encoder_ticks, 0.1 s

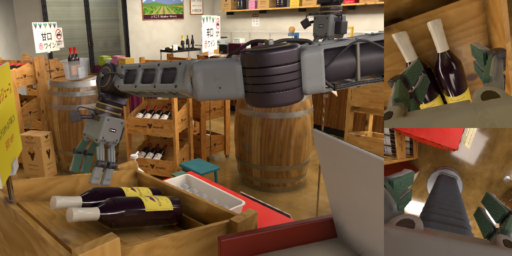R joints 122 15 -100 103 -60 83 -97, 423 77 438, 0 0 -100, 0 -100 0, 112. L joints 73 69 -77 59 63 -81 -93, 578 776 235, -1 39 -92, 100 9 3, 86. Torso joints 512. Camera -251 1087 580, 77 -58 -27, -60 -80 -3
3436,2221,907,3214,1364,2989,940,112,2882,2835,1176,2714,2766,1124,995,86,512

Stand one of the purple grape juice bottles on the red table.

3437,2223,907,3215,1364,2990,938,112,2853,2810,1169,2630,2806,1200,948,86,511
